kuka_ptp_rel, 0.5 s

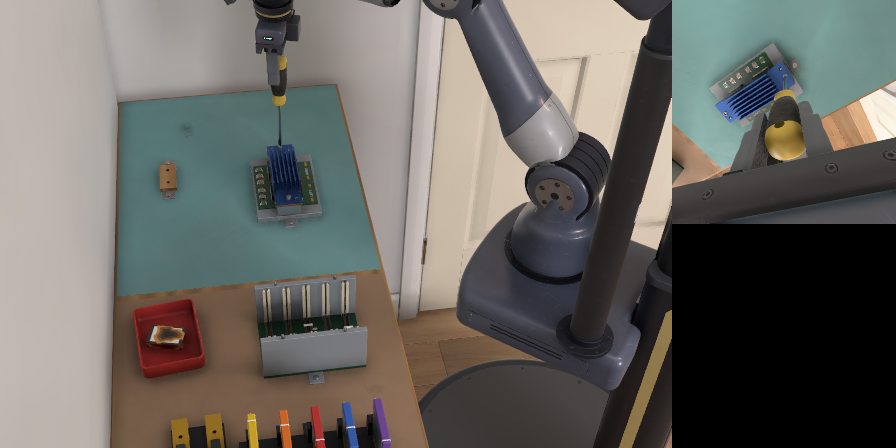R joints -2 43 53 0 84 157, 620 18 220, 1 1 -100, 42 -91 0, 31. Torso joints 481. Base. Camera -256 1214 1245, 38 -61 -69, -85 -53 0

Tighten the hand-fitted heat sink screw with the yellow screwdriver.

PTP_REL {A1 -0.09, A2 -0.64, A3 1.02, A4 -0.23, A5 -0.41, A6 -60.52}
GRIP(0.0)
